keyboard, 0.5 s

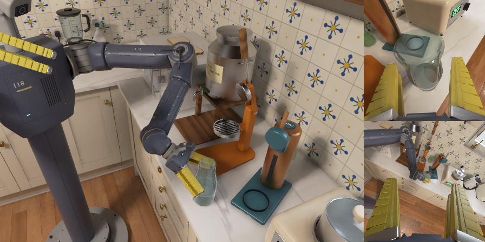R -289 244 533, 70 55 45, 64 -23 -73, 110. L 101 740 635, 79 53 -30, -36 0 -93, 110. Camera 849, 1 60 80, 100 -2 0

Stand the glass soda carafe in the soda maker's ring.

L> d7 f6 s2 x44
